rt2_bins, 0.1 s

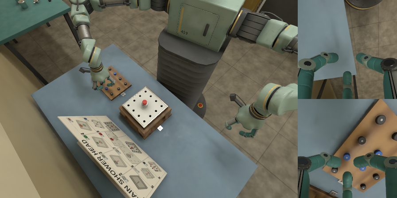R 446 -321 52, 0 0 -100, -99 12 0, 26, tips 0 -21 133, 18 10 133, -18 10 133. L 371 344 170, 0 0 -100, -100 -7 0, 39, tips 0 27 146, 24 -14 147, -24 -14 147. Base. Camera 744 160 818, -40 -26 -88, -52 85 -1

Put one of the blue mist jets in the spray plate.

0 128 128 122 128 128 126 208 128 128 128 128 128 128 128 128 128 128 128 128 128 128 128 183 128 128 128 128 128 128 128 128 128 128 128 128
